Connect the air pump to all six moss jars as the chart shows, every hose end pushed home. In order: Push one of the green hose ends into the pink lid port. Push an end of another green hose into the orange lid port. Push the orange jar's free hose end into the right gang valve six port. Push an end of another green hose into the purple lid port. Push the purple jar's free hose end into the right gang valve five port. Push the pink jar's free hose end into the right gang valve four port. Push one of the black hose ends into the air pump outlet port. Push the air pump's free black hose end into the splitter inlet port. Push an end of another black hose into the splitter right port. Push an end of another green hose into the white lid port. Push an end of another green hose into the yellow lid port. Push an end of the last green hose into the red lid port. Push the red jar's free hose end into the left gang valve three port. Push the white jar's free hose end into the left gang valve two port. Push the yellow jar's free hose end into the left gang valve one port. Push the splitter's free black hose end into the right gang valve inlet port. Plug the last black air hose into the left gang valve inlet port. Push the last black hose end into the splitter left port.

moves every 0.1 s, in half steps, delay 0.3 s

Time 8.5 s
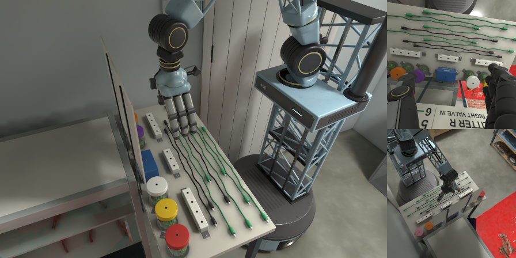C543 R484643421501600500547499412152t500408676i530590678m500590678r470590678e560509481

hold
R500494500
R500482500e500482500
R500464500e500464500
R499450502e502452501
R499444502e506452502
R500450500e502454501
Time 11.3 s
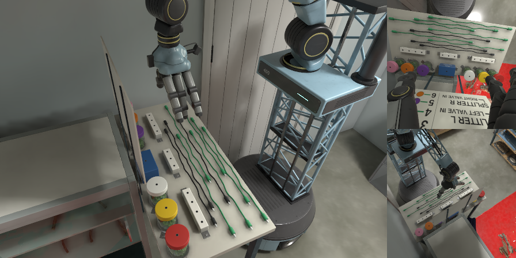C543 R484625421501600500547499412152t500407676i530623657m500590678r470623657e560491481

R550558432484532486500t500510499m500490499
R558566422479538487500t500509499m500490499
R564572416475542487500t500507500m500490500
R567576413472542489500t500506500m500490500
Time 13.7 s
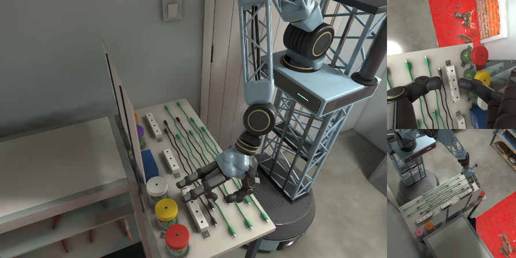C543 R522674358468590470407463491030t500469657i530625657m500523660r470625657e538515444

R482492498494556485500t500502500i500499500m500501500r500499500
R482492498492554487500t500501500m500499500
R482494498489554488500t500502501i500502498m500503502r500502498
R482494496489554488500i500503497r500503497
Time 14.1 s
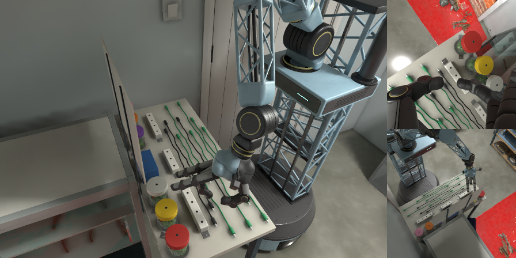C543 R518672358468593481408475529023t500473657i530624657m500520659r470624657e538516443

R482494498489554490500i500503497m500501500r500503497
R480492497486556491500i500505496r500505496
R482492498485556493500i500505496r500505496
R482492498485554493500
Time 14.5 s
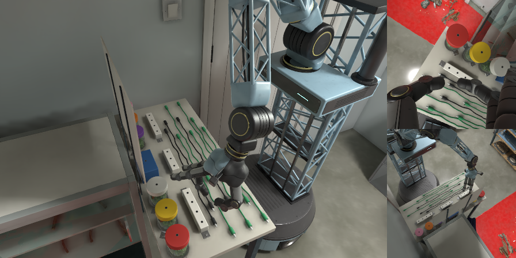C543 R515671357470594486425486564024t500475658i530621660m500522660r470621660e536517443

R484494497485554495500
R488496498487556496500i500501499r500501499
R493498496489556496500
R501506496492556493500
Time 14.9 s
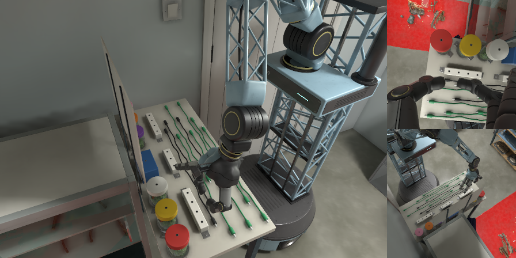C543 R511669357471595488456498590023t500475658i530624657m500522660r470624657e537517442

R510514495495556490500
R521520494499554485500
R528524492500552481500
R534528494499552478500
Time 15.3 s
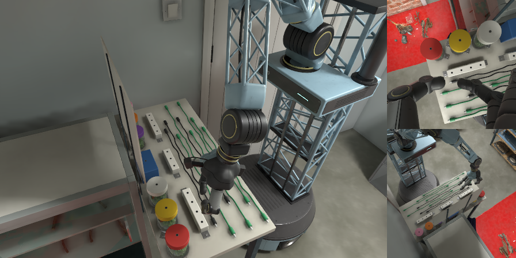C543 R510670356471596493496506600023t500475658i530625657m500522660r470625657e539517439

R536530493499552478500
R538532494497552478500e479528489
R538532494493552477500e477526494
R537532496491552476500e476522503
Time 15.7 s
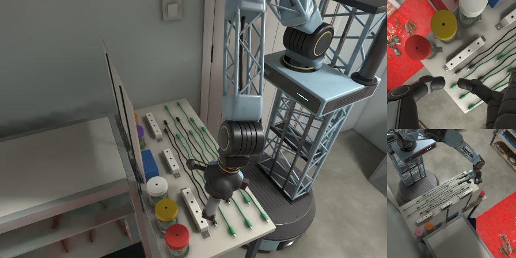C543 R516675355484599501535504594023t500475658i530625657m500522660r470625657e535523435

R537534496489552477500
R537540498486550478500
R535544497485548482500e463528517
R528554499486540485500e455540514
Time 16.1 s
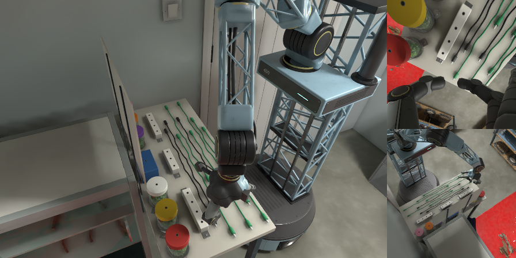C543 R525682354500600500568500574023t500475658i530625657m500522660r470625657e531528433

R523566499489532488500e462544500
R517564499490522492500e479538489
R513554500493514496500
R508534503
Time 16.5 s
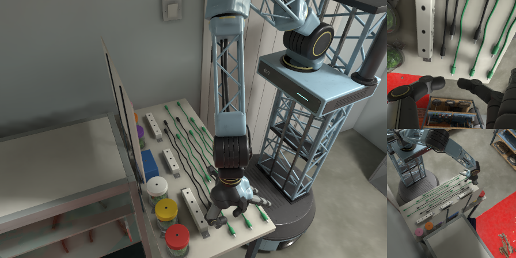C543 R531692353511599490588496548023t500475658i530625657m500522660r470625657e525534435

R502514501498502499500
hold
hold
hold
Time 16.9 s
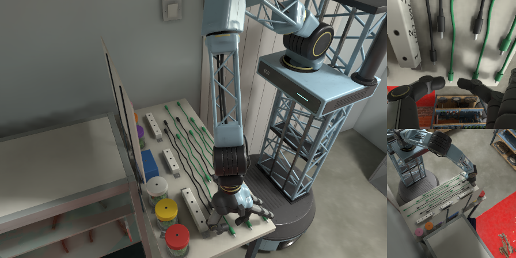C543 R534702352512598485591495540023t500475658i530625657m500522660r470625657e522540432

R501512498503500503500
R501522496509500505500
R504526493509500505500
R503522497508500503500
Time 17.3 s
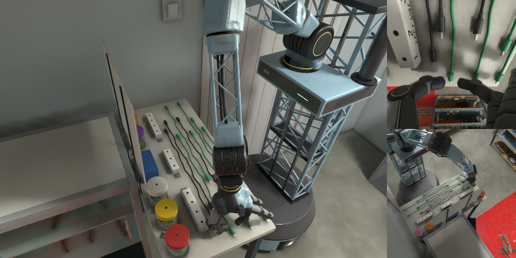C543 R534702353512598485592495540023t500475658i530625657m500522660r470625657e522540432

R500514500
R500508500
R500504500
hold
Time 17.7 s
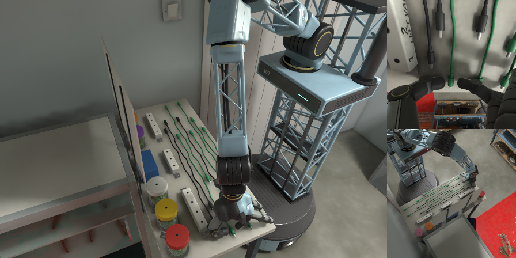C543 R534707352510599490592495540023t500475658i530625657m500522660r470625657e525543425

hold
hold
Rt500501500
Rt500504500m500496500
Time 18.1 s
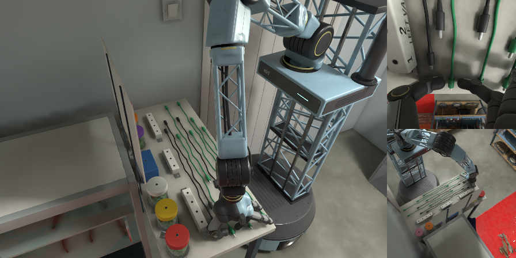C543 R534708352510599491592495540023t500475658i530625657m500522660r470625657e525544425

Rt500505500m500495500
Rt500505500
Rt500504500m500495500
Rt500503500m500495500
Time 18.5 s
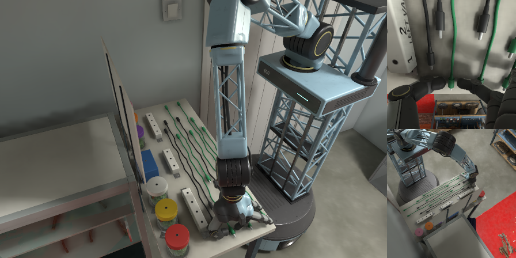C543 R534708352510599491592495540020t500477658i530625657m500520660r470625657e525544425

Rt500503499m500495500
Rt500504499m500495500
Rt500501499m500498499
Rt500503498i500497502m500495497r500497502
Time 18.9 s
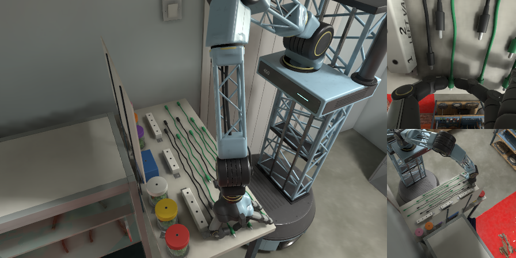C543 R534708352510599491592495540010t500481658i530625657m500515660r470625657e525544425

Ri500496503m500494497r500496503
Ri500495505r500495504
Ri500495504r500496504
hold
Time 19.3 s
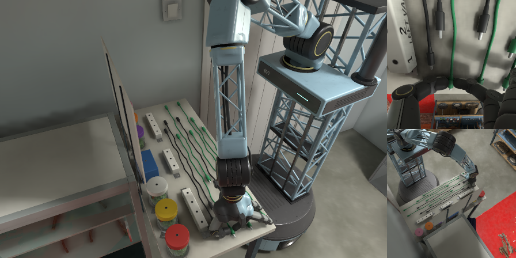C543 R534708352510599491592495540007t500482658i530623658m500513660r470623658e525544425

Ri500496503r500497502
R500500500499500502500r500501499
hold
Rr500499501
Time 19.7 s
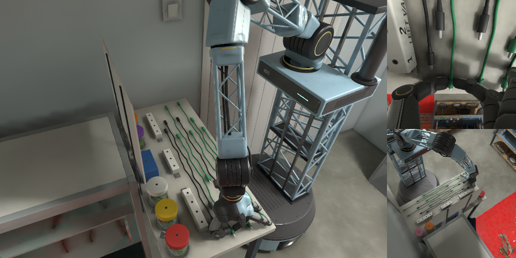C543 R534708352510599491592495540007t500482658i530620661m500513660r470619662e524544425

R500502500
hold
Rr500499500
hold
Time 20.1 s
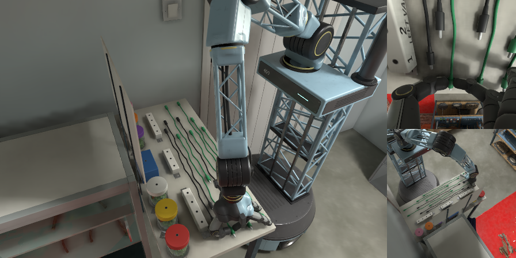C543 R534708352510599491592495540007t500482658i530620661m500513660r470619662e525544425

hold
hold
hold
hold
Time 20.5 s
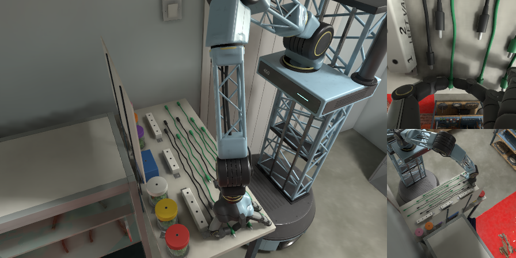C543 R534708352510599491592495540007t500482658i530620661m500513660r470618663e525544425

hold
R499476508499496502500
R500450519500490500500
R501424536500484500500
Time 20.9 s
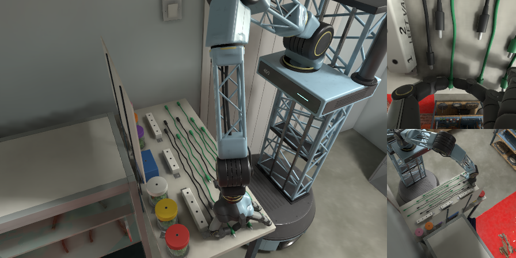C543 R534708352510599491592495540007t500482658i530620661m500513660r470618662e525544425

R502414551499478497500
R503410566501470496500
R502410581502464494500
R502412587503460492500e489448608
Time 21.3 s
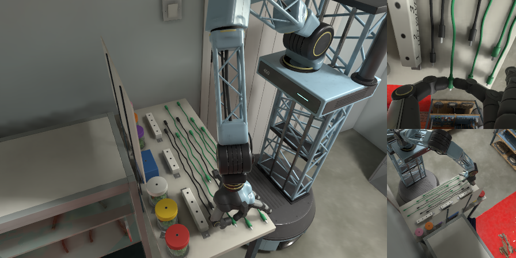C543 R534697357510599492588495547007t500482658i530618663m500513660r470618662e524538431

R504414590503460492500e494452608
R504416590504458493500
R503418592504458493500
R502418594504458493500
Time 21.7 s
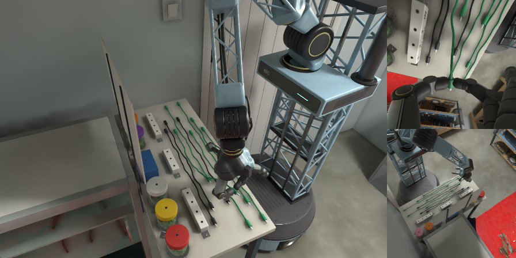C543 R535678373515599495573493568007t500482658i530617663m500513660r470618662e522525452

R505416592504458493500
R503416592506458494500
R504418590506460494500
R504420588506460494500
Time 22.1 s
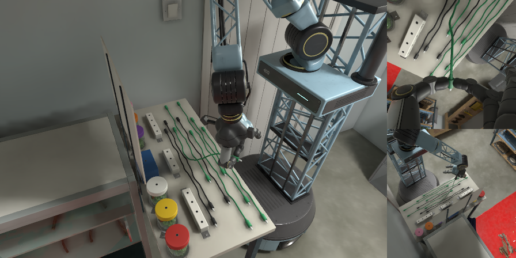C543 R536661392518598502549490586007t500482658i530617663m500513660r470618662e524516474

R505422586506460496500
R505428580506464496500
R503432573506466496500
R502436568506468496500
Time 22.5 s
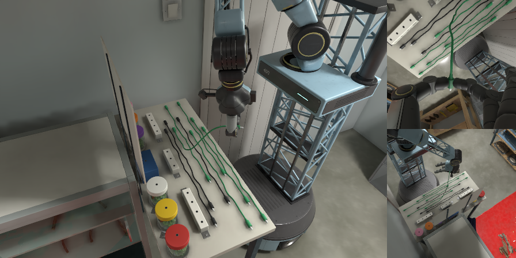C543 R537644411518598510522486597007t500482658i530617663m500513660r470618662e532507494

R501440566506470496500
R504442563506472496500t500504499i500499501m500495498r500499501
R504444563508472496500t500504498i500498502m500494497r500498502e535492558
R504444563507472498500e510514577
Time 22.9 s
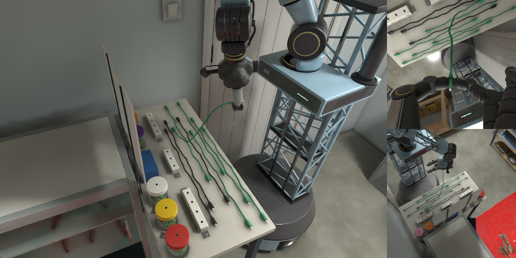C543 R537630426516597516498484599006t500483658i530617663m500512660r470618662e544500508

R502442562505472497500t500505497i500497502m500492496r500497502e503522585
R499440565505472497500e513518580
R502436570507470498500t500506497m500491495r500497502
R503434573508472501500t500507497i500498501m500490495r500498502
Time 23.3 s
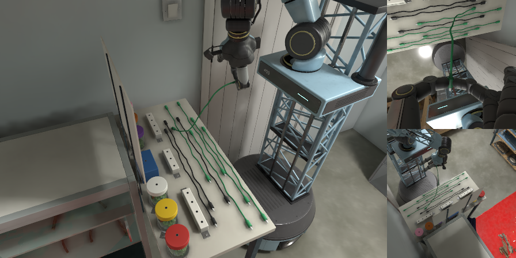C543 R538618439513597522478481596006t500483658i530616664m500512660r470616664e552498522

R492444573515486507500t500507496i500497502m500489494r500497502
R482460566520504515500
R477486539523522518500t500508496i500498502m500487493r500497502
R472508514523534520500e548446419
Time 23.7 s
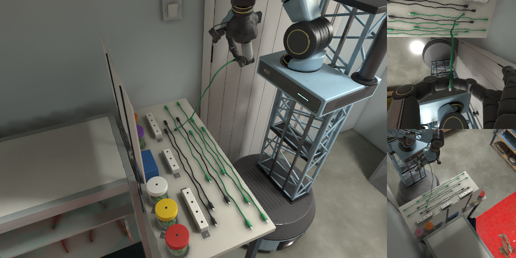C543 R538605454507596528460477589005t500483658i530613666m500512660r470613666e556502540

R470520501521540518500t500509495i500497502m500486492r500498502e542442387
R472522495522538516500t500510494i500498501m500485491r500498502
R476520496519532513500
R478518497515526511500t500511494i500498501m500483490e497484427
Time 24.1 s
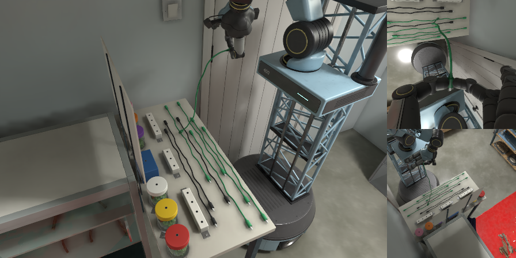C543 R533604462501591541480460589005t500483658i530611668m500512660r470610668e566497536

R482514498511524510500e475500456
R484514499512522508500t500512493i500497502m500482489r500500499
R482516498515520507500
R480518497515520507500t500513492i500497502m500480488r500499501
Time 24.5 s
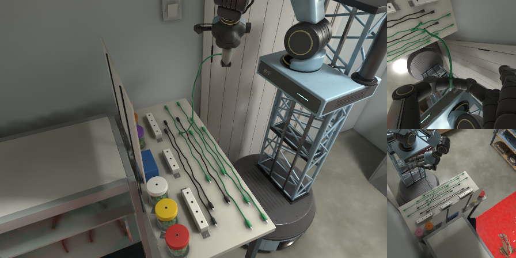C543 R528608461505585552504448585005t500483658i530608669m500512660r470609670e569489515

R477520499515520507500i500497501m500480487r500495503
R465520503516516514500
R452526505518508521500t500514491i500497501m500478486r500498501
R442526508517496531500i500498501r500498501
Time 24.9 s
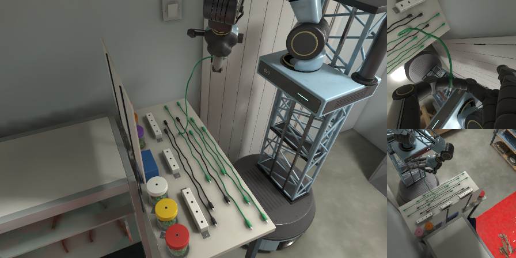C543 R524611461510580559519440578005t500483658i530605671m500512660r470608670e559492508

R436524514515482537500t500515491i500498502m500477485r500497501
R437520519513472542500
R437518519513466544500t500516490i500497501m500476484r500497502
R435518518513464544500
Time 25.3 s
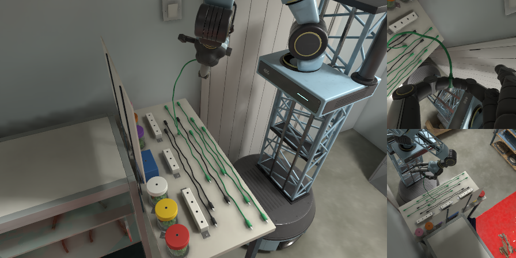C543 R514616463500573568532435569005t500483658i530602673m500512660r470603672e549496502

R435520518511464544500t500516489i500497501m500475482r500497502
R434520520511466544500e476516484
R436520521512466546500t500517488i500498501m500474481e459526484
R432524521512466546500
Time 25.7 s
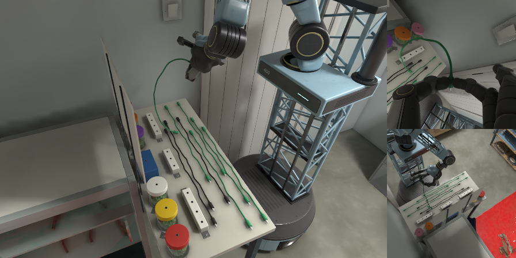C543 R499620467465561571536439571005t500484658i530598674m500512661r470600674e548496496

R427528522511468548500i500498501r500498500
R418538523506470546500
R409552526500472544500i500498501r500498501
R406562530491476539500e398592521
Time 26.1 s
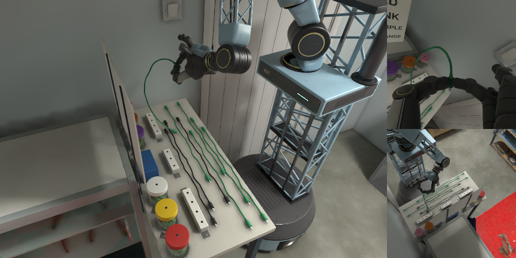C543 R484625471434539564538445574005t500484658i530597675m500512660r470598675e541501493

R405570532483480532500
R406574534478484527500
R407576532475484523500
R406578530474486521500
